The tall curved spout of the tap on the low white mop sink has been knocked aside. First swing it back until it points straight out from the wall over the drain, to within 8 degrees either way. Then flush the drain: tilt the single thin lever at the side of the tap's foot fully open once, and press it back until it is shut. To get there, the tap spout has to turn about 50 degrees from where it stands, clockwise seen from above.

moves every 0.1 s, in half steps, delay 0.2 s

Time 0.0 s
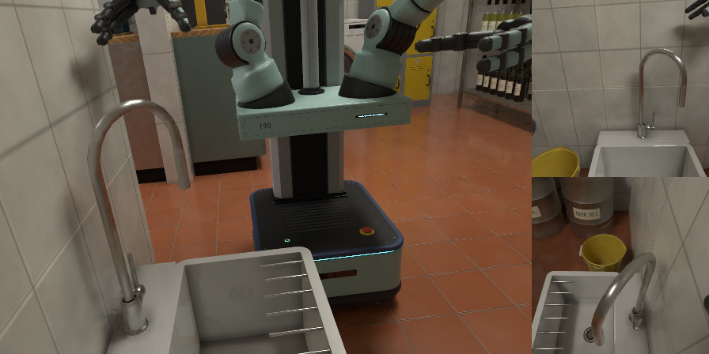C523 R433503473504556417400500495152t500408677i515590678m485590678e493425580 L579520422401507485485499599153t500592677i515409678m485409678e642458499

hold
L492498505500500496500t500496500i500504500m500504500
L481498512502498489500t500493500i500508500m500508500
L464494520503498480500t500490500i500510500m500510500
L448492527502498473500t500490500i500510500m500510500
L432494534502498466500t500491500i500510500m500510500
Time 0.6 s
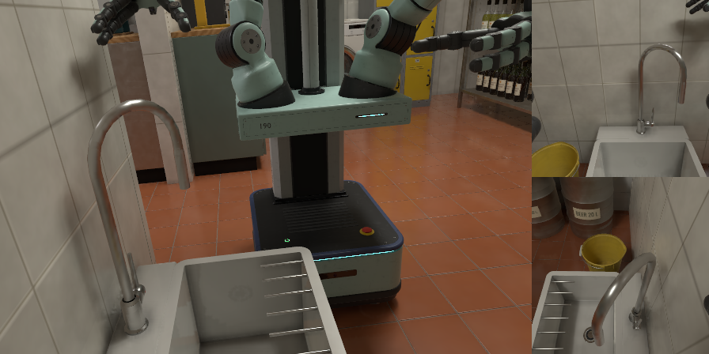C523 R433503473504556417400500495152t500408677i515590678m485590678e493425580 L576520423402512485485499599148t500586677i515416678m485416678e640455501

L423496537502496462500t500493500i500510500m500510500
L417498540501496461500t500494500i500511500m500511500
L411502542501496461500t500494500i500511500m500511500
L406508543501496461500t500493500i500511500m500511500
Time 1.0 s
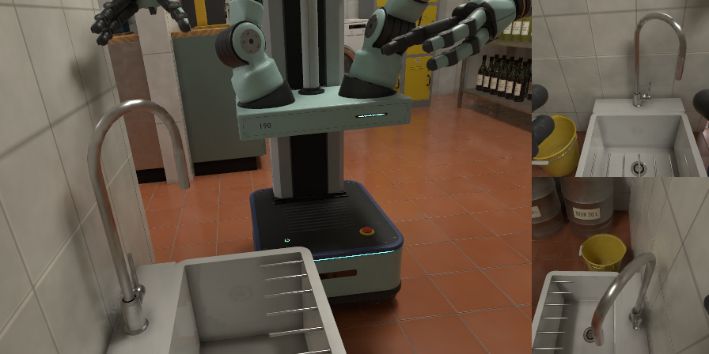C523 R433503473504556417400500496152t500408677i515590678m485590678e493425580 L562520430408535483482502598125t500575677i515428678m485428678e631442510

L400512542500496462500t500493500i500511500m500511500
L396518540498496466500t500492500i500511500m500511500
L397524538496496467500t500492500i500511500m500511500
L397530538496496472500t500491500i500512500m500512500
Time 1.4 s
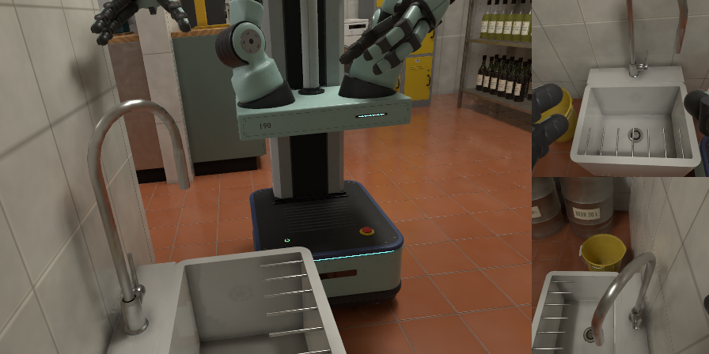C523 R433503473504556417400500496152t500408677i515590678m485590678e493425580 L539524440423560480481507598100t500566677i515444678m485444678e617431522

L398534536496496476500t500491500i500512500m500512500
L399538535495494481500t500491500i500505500m500505500
L400540533495494485500t500491500i500505500m500505500
L403544532496494488500t500491500i500503500m500503500
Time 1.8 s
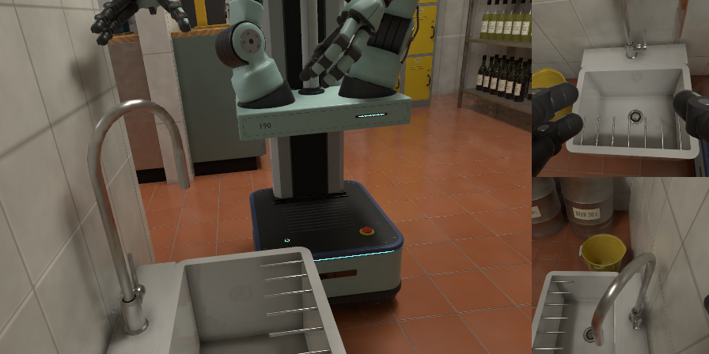C523 R433503473504556417400500496152t500408677i515590678m485590678e493425580 L518531447435572476480513597077t500555677i515456678m485456678e604428522

L404548530496494491500t500490500
L405550529496494495500t500497499i500504499m500504499
L407552530497492501500t500490498i500510498m500510498
L412554528498490503500t500498500i500501500m500501500
